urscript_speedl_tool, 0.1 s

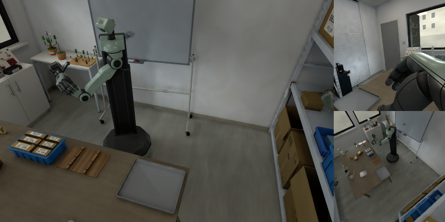R -658 828 1289, 73 64 -24, -2 -33 -94, 46, tips 20 23 149, 27 88 150, 5 89 150, -16 90 145. Base. Camera 1334, 1 62 79, 100 -2 0

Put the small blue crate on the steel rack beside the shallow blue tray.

speedl(in_tool([-0.086, 0.050, -0.025, -0.13, 0.13, 0.63]), a=5)
rq_move(154)
set_thumb([0.000, 0.000, 0.000])
set_index([0.000, 0.000, 0.000])
set_middle([0.000, 0.000, 0.000])
set_ring([0.000, 0.000, 0.000])
set_base([0.000, 0.000, 0.00])
